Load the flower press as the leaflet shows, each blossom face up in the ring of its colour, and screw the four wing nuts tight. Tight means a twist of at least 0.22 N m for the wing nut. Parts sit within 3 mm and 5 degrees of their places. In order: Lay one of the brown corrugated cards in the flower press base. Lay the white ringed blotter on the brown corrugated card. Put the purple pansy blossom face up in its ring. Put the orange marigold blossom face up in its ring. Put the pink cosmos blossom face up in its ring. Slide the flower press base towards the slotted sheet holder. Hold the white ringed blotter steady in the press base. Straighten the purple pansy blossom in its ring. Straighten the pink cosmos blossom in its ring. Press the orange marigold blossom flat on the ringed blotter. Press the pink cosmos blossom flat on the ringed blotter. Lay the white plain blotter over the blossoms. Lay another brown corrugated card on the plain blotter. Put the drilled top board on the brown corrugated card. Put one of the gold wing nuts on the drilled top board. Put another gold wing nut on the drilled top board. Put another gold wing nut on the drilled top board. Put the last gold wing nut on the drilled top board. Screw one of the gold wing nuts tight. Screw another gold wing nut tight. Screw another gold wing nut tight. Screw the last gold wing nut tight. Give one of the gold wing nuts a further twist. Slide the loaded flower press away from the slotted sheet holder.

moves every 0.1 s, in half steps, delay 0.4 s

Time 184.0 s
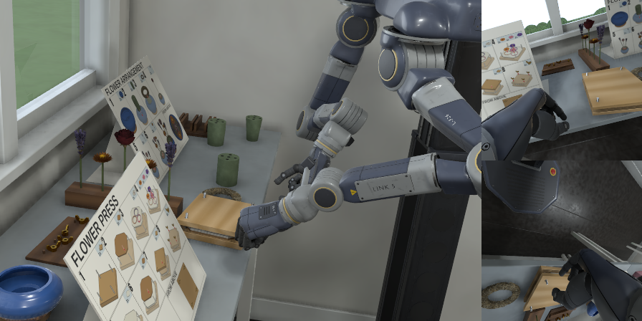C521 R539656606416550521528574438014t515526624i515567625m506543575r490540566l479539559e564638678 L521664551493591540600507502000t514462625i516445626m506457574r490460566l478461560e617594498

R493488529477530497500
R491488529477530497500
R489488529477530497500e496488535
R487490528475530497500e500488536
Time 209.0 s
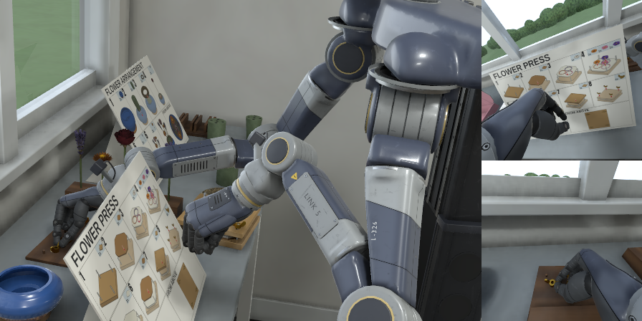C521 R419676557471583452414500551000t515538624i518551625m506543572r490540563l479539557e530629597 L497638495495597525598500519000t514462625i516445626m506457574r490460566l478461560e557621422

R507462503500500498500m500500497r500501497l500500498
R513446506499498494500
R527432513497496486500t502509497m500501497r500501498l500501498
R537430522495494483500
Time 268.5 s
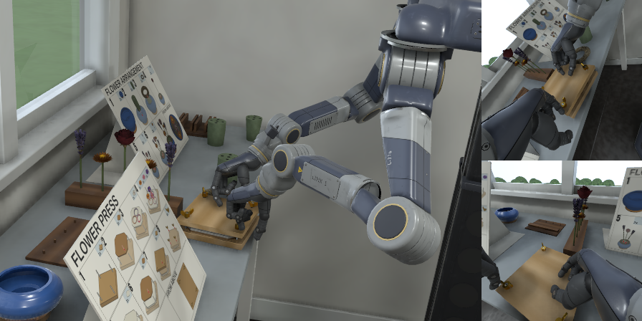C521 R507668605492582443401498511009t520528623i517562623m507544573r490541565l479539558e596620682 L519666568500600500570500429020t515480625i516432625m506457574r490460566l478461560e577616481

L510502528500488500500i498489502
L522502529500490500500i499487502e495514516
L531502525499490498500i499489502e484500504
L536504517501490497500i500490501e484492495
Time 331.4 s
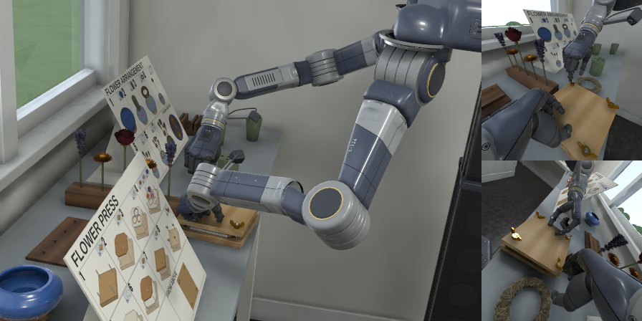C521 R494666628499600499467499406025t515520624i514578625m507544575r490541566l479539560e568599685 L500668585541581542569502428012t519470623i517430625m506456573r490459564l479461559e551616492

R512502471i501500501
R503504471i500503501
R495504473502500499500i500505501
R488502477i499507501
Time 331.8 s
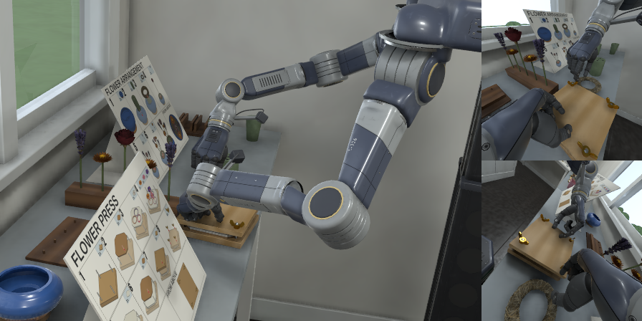C521 R498666626499600500467499406021t515520624i515569624m507544575r490541566l479539560e571600687 L500668585541581542569502428012t519470623i517430625m506456573r490459564l479461559e551616492

R483500484i499508501
R478500493i499508501
R475500504i499507500
R478500514i499506500e487492493
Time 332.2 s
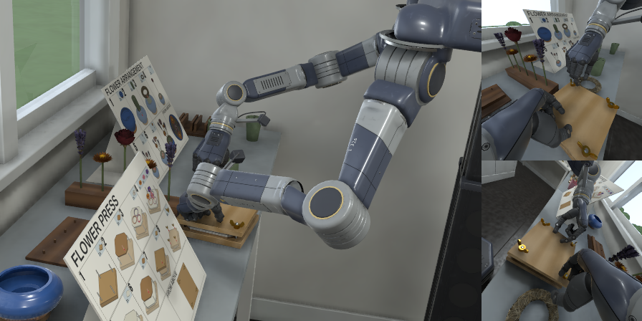C521 R498666621500600500467500406019t515521624i516566625m507544575r490541566l479539560e569600685 L500668585541581542570502428012t519470623i517430625m506456573r490459564l479461559e551616492

R481500519e492492497
R486500525500502500500i499502500e498496501
R492500529i499499500
R501500529
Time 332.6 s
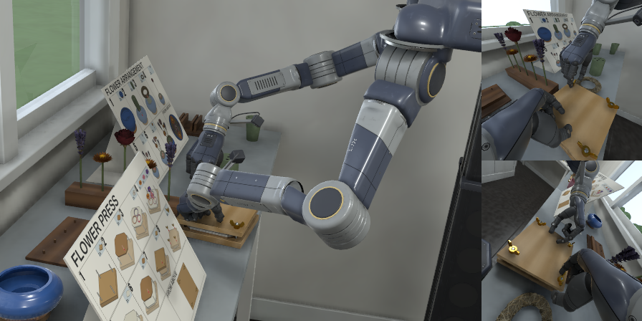C521 R494666620500600500467500406022t515521624i516573626m507544575r490541566l479539560e565600682 L500668585541581542570502428012t519470623i517430625m506456573r490459564l479461559e551616492

R508502528i499495499
R516502523i500493499
R522500516i500492499
R526500507i501491499
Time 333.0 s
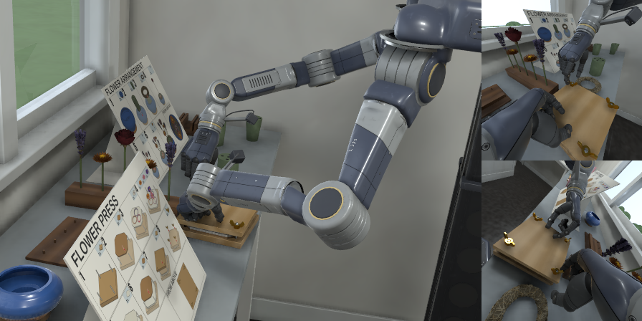C521 R491666624500600500467500406026t515521624i515579626m507544575r490541566l479539560e565599682 L500668585541581542570502428012t519470623i517430625m506456573r490459564l479461559e551616492

R528500497500500500500i501491499
R527502486i502493500
R523502479i501495500
R517502476i501498500e498496501
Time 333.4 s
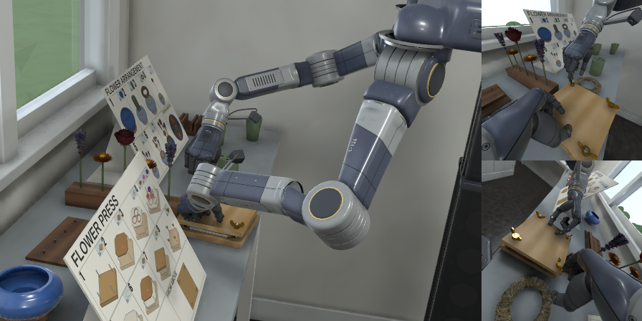C521 R494666628500600500466500406025t515520624i513578625m507544575r490541566l479539560e568599684 L500668585541581542569502428012t519470623i517430625m506456573r490459564l479461559e551616492

R509502470i501501501
R500502470i501503501
R493502474i500505501
R485502481i500506501
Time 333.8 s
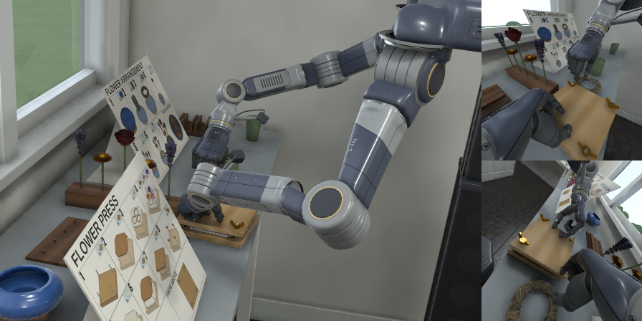C521 R498666626499600500466500406021t515520624i515569625m507544575r490541566l479539560e571600687 L500668585541581542569502428012t519470623i517430625m506456573r490459564l479461559e551616492

R480502488500502500500i499507501
R476500497i499508501
R476498506
R478500514i499505500
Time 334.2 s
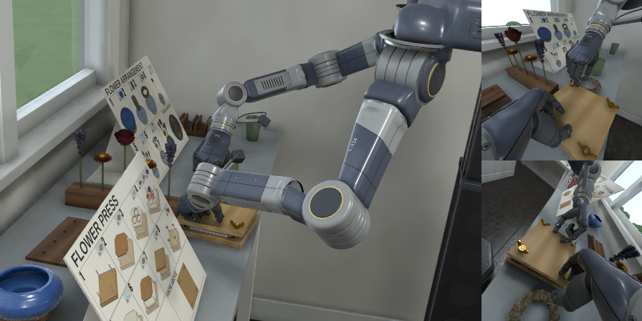C521 R499666621500600500466500406019t515521624i516567625m507544575r490541566l479539560e569600685 L500668585541581542570502428012t519470623i517430625m506456573r490459564l479461559e551616492

R482500521
R486500525i499502499
R494500528i499499499
R504500529
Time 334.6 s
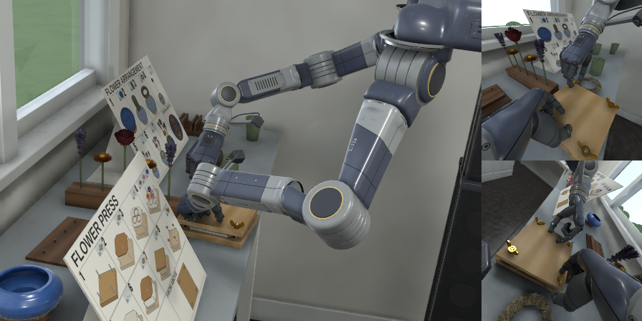C521 R494666620500600500466500406023t515521624i516573626m507544575r490541566l479539560e566600682 L500668585541581542570502428012t519470623i517430625m506456573r490459564l479461559e551616492

R509500527i499495500e513496516
R516502521i499493500e515496517
R523502515i500491500
R527502504i501490500
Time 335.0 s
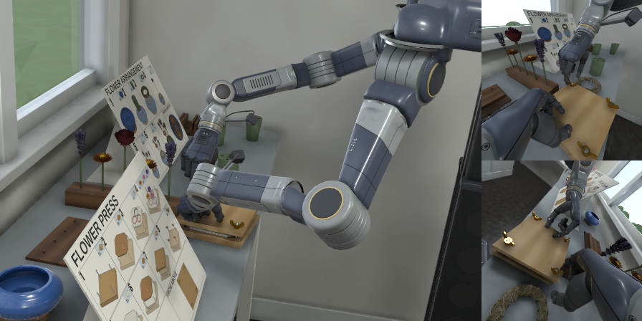C521 R491666624500600500466500406026t515521624i515579625m507544575r490541566l479539560e565600681 L500668585541581542570502428012t519470623i517430625m506456573r490459564l479461559e551616492

R527500495i502491499
R527500486i502493499
R523502479499500498500i501495499
R516502474i501498500
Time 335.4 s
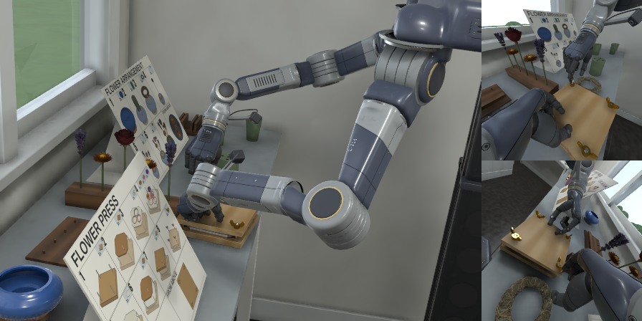C521 R494666628499600500465500406025t515520624i513578626m507544575r490541566l479539560e569599685 L500668585541581542569502428012t519470623i517430625m506456573r490459564l479461559e552616492

R508502471i501501501
R500502470i501504501
R493502474i500506501
R485502481i500507501
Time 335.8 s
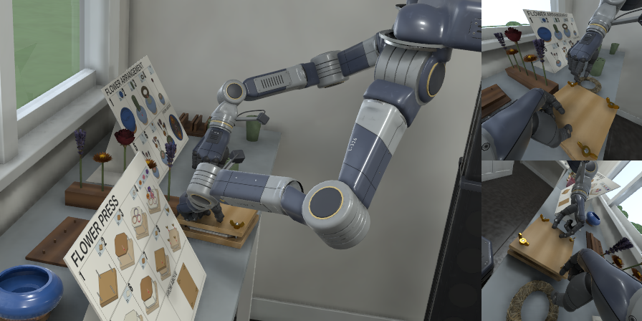C521 R498666626500600500465499406020t515520624i515568624m507544575r490541566l479539560e572600687 L500668585541581542569502428012t519470623i517430625m506456573r490459564l479461559e551616492

R481502490i499508501e477492487
R477500499i499508501
R477498508
R481498512i498505500
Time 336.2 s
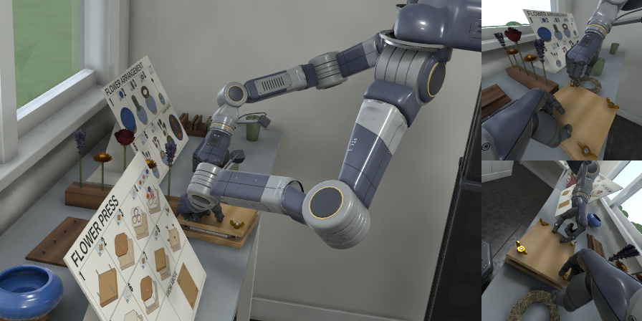C521 R498666621500600499465499406019t515521624i516567625m507544575r490541566l479539560e569601685 L500668585541581542570502428012t519470623i517430625m506456573r490459564l479461559e551616492

R488500511
R499500503
R510498493i499499500
R510498493i499498500
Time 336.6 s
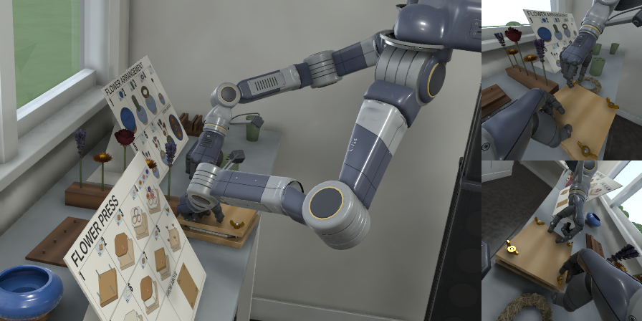C521 R494666620500600500465500406023t515521624i516574626m507544575r490541566l479539560e566599682 L500668585541581542570502428012t519470623i517430625m506456573r490459564l479461559e551616492

Ri500497500
Ri501497500
R502500499
Rt500503501i501494500
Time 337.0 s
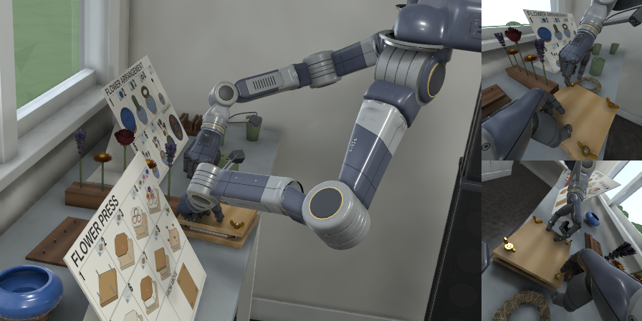C521 R493666620500600500465499406025t515521624i514577626m507544575r490541566l479539560e566599682 L500668585541581542570502428012t519470623i517430625m506456573r490459564l479461559e551616492

R500500496499492503500t500510501i500489500
R496500493497486506500t501510499i501489498m500500499r500500499l500500499
R496500493497486506500t500502500i500496500l501500500
R497500495498490505500t500504499i500495499
R500500496498490505500t500507498i501492498m500500499r500500499l500500499
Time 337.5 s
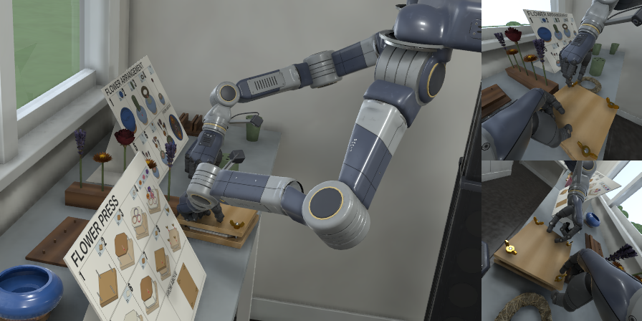C521 R494666620500600499465500406022t515521624i515573626m507544575r490541566l479539560e566599682 L500668585541581542570502428012t519470623i517430625m506456573r490459564l479461559e551616492

R500502496497492504500t500509498i501491498m500500498r500500498l500500498
R498502496497494504500t500502500i500498500m499500500r499500500l499500500
R498504496499496503500t501512496i502489496m500500499r500500499l500500499
R499504498500504500500t501505499i501496499m500500497r500500497l501500497
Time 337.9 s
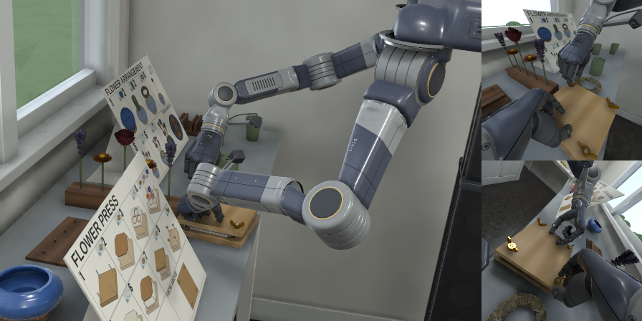C521 R493666618496600497474496404010t515528624i515564625m507544574r490541566l479539559e565601681 L500668585541581542570502428012t519470623i517430625m506456573r490459564l479461559e551616492

R500504500499516498500t500501500i500501500l501501497
R502504499500526496500t501494502i499506502m500500497r500500497e509496513
R500504500502534495500t501494502i498507503r500501499
R499504498502538495500m500500501r500500501l500500501
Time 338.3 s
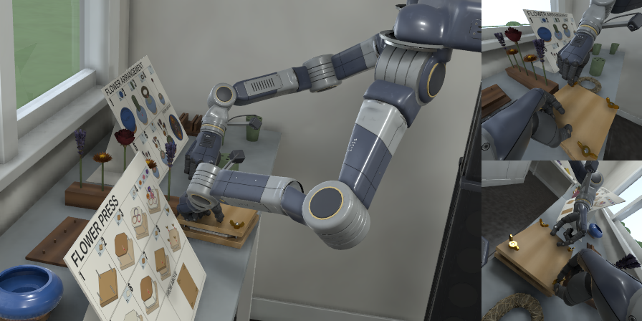C521 R493666617493600496479494402000t515535623i517555623m506544573r490540565l478539558e565602680 L500668585541581542570502428012t519470623i517430625m506456573r490459564l479461559e551616492

R500504500502538495500i499506502m500500502r500500502l500499502
R498504501500538496500t501500500m500500503r500500503
R498506501501538497500l500500502
R497504499503538496500e498484510
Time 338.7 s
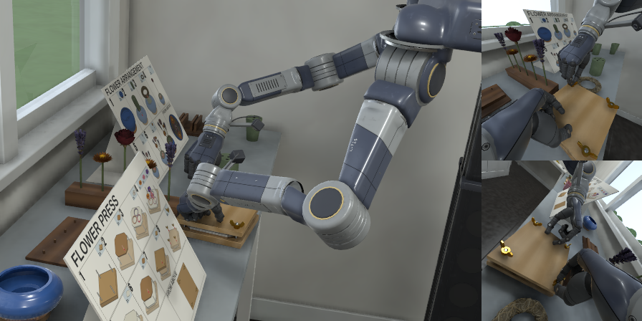C521 R493666617495600497462495408001t515533624i517554623m507544569r490541561l479540555e567601682 L500668585541581542570502428012t519470623i517430625m506456573r490459564l479461559e551617492

R500504500503538496500m500500501
R500504500501540497500
R498504501501540497500
R498506501502538499500
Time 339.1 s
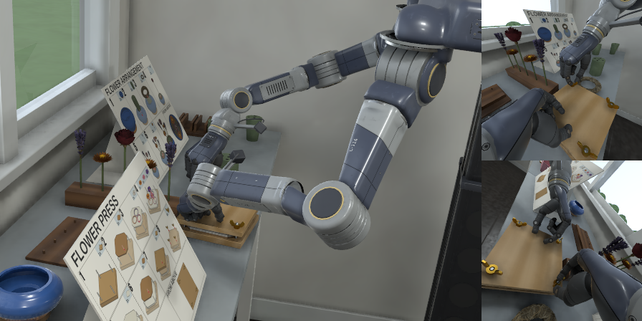C521 R493666617498600498438497422003t514531624i517555623m507544572r490541564l479539558e569600685 L500668585541581542570502428012t519470623i517430625m506456573r490459564l479461559e551617492

R500506500500538500500
R500504500500540500500
R498504501502540499500e506526481
R498506501502538499500
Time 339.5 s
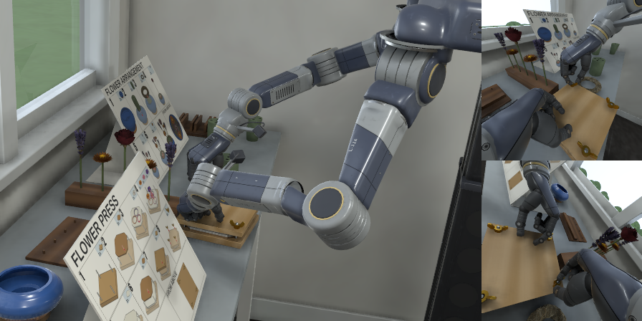C521 R493666617500600499418499442003t514531624i517555624m507544573r490541564l479540558e569599686 L500668585541581542570502428012t519470623i517430625m506456573r490459564l479461559e551617492

R500504500502538499500
R501504502500540500500
R499506503500540500500
R498506501500538500500e492516475
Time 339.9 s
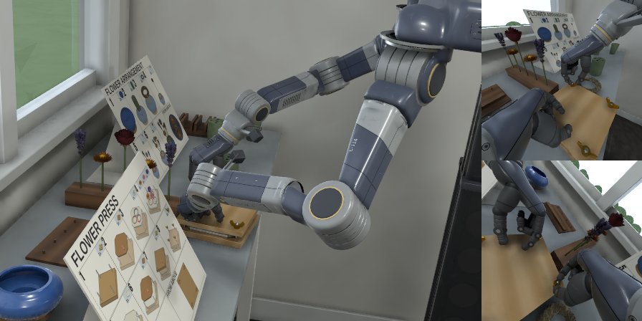C521 R493666617499600500405499467004t514531624i517555623m507544573r490541564l479540558e571604683 L500668585541581542570502428012t519470623i517430625m506456573r490459564l479461559e551616492

R499504503502538499500
R501504502502540499500
R499506503500540500500t501501500i499507502
R499504503500540500500
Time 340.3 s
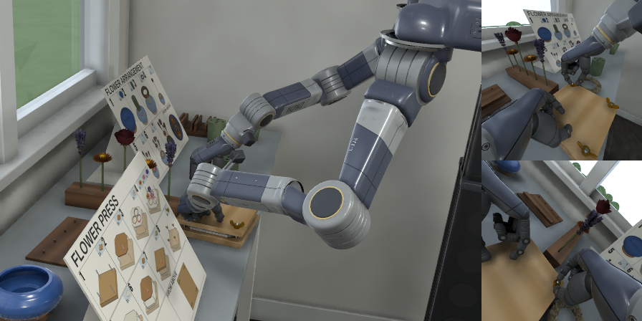C521 R493666617499600499400499495004t514531624i517555624m507544573r490541564l479540558e572610678 L500668585541581542570502428012t519470623i517430625m506456573r490459564l479461559e551616492

R501504502501540497500e482506469
R500502500500538500500
R498502501500538500500
R501502502500538500500
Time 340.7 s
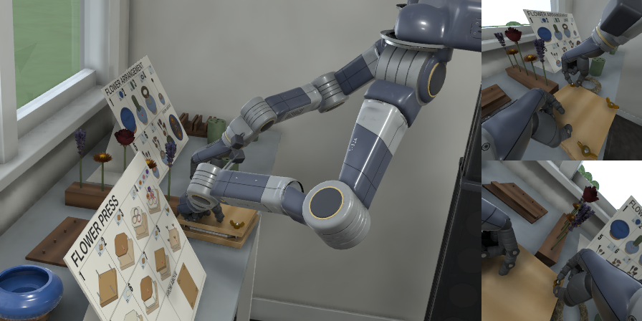C521 R493666617499600500403499523004t514530624i517555624m507544573r490541564l479540558e570613672 L500668585541581542570502428012t519470623i517430625m506456573r490459564l479461559e551616492

R501500502502538499500
R501500502500538500500e477496469
R501502502501538502500
R501500502499538503500
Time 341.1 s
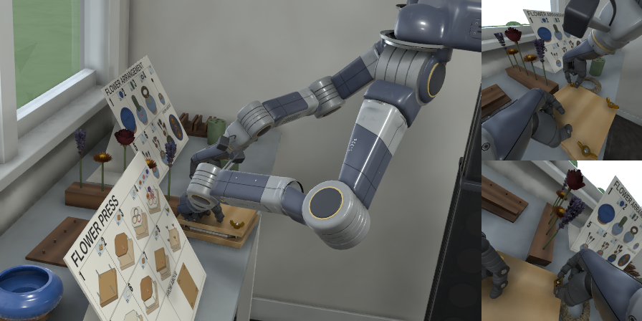C521 R493667617500600499413500550007t513530624i516561625m507544573r490541564l479540558e566615665 L500668585541581542570502428012t519470623i517430625m506456573r490459564l479461559e551616492

R501500502497538504500
R501502502497538504500
R503502501497538504500
R503500501497538504500
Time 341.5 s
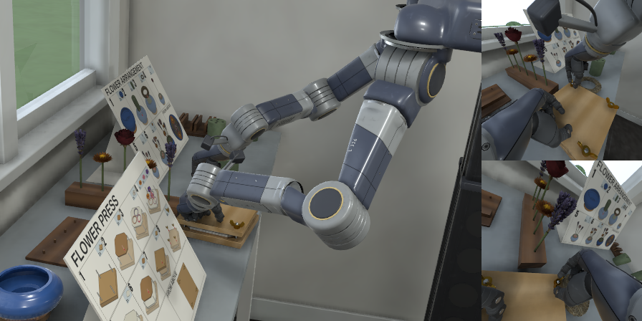C521 R493667617499600500431500572007t513530624i516562625m507544573r490541564l479540558e562615659 L500668585541581542569502428012t519470623i517430625m506456573r490459564l479461559e551617492

R504500503497538504500
R504502503497538504500e486492478
R503502501495536503500
R501500502495536503500
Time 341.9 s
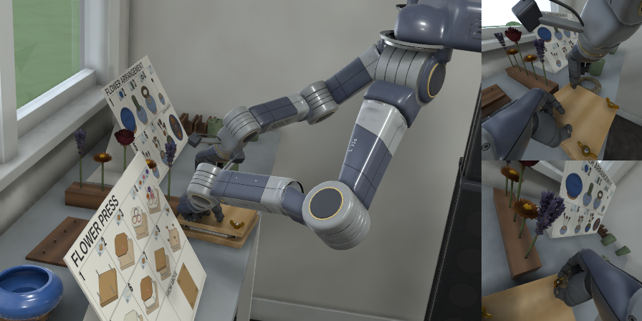C521 R493667617496600498454500589008t512530624i516562625m507544573r490541564l479540558e560615652 L500668585541581542569502428012t519470623i517430625m506456573r490459564l479461559e551617492

R504500503497538504500
R503500501497538504500
R503502501497538504500
R503502501499538503500
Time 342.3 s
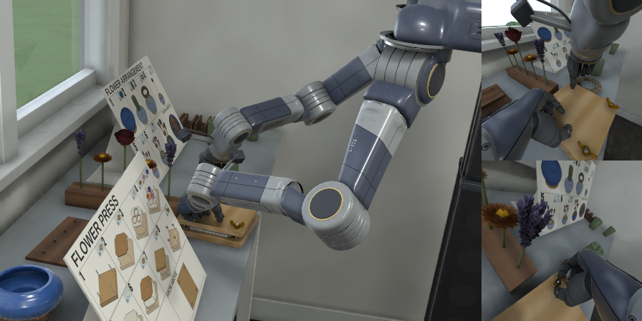C521 R493667617493600497480502598008t512530624i516562625m507544573r490541564l479540558e558614647 L500668585541581542569502428012t519470623i517430625m506456573r490459564l479461559e551617492

R503500501499536503500
R503500501499530503500
R503500501498522501500
R503500501498512501500
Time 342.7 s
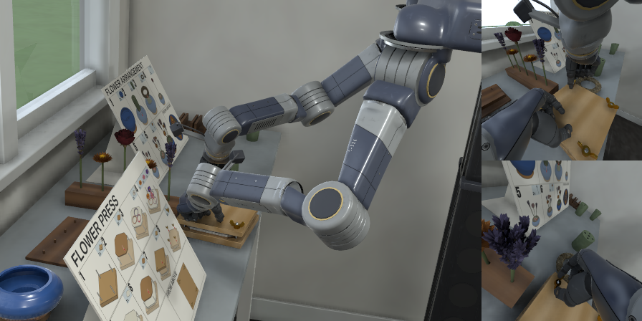C521 R493667618489599497508504600008t511529624i517561625m507544573r490541564l479540558e556613641 L500668585541581542569502428012t519470623i517430625m506456573r490459564l479461559e551617492

hold
R503502501500500500500
hold
hold
